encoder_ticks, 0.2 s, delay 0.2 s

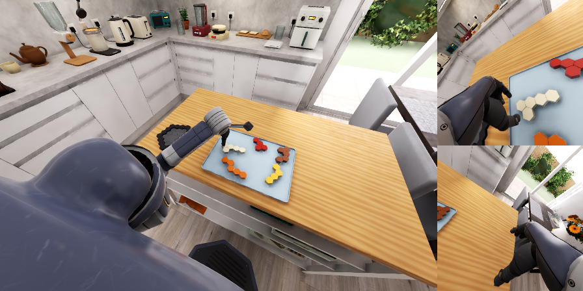R joints 55 90 -53 97 70 -98 34, 514 -269 1156, 0 0 -100, 100 0 0, 96, tips 15 -12 123, 21 106 124, 4 106 125, -13 107 122, -28 104 102. L joints 59 44 -68 111 16 -97 49, 489 292 933, 1 0 -100, -88 -48 -1, 26, tips 15 -18 124, 15 -75 125, 6 -44 74, -10 -40 66, -21 -39 59. Torso joints 578. Base. Head 35 50. Camera 96 45 1435, 53 37 -76, 58 -82 0
2675,3070,1449,3156,2848,935,2436,96,15,-12,123,21,106,124,4,106,125,-13,107,122,-28,104,102,2720,2548,1273,3314,2230,939,2609,26,15,-18,124,15,-75,125,6,-44,74,-10,-40,66,-21,-39,59,578,0,0,2048,2451,2613

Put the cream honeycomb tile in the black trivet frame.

2675,3070,1450,3158,2849,935,2437,96,15,-12,123,21,106,124,4,106,125,-13,107,122,-28,104,102,2554,2579,1311,3244,2148,812,2813,26,15,-18,124,15,-75,125,6,-44,74,-9,-40,66,-21,-39,59,578,0,0,2048,2451,2613
